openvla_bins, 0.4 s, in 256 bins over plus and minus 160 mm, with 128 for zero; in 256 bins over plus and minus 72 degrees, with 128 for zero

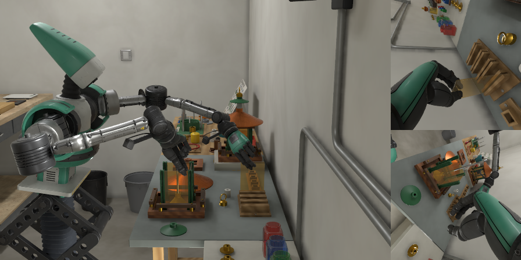R -39 121 1467, 47 84 25, -10 -23 97, 19, tips 15 30 125, 23 64 126, 6 64 125, -10 40 66, -21 40 60. L 212 132 1837, 65 74 15, 4 -23 97, 0, tips 15 -40 124, 23 -54 125, 7 -54 126, -10 -40 63, -22 -40 56. Base. Camera 700, -1 -97 -23

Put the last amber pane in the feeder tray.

128 128 128 128 128 128 51 128 128 128 128 128 128 128 128 128 128 128 128 128 128 128 126 74 115 128 129 128 0 128 128 128 128 129 128 128 128 128 128 128 125 128 127 126 128 128 128
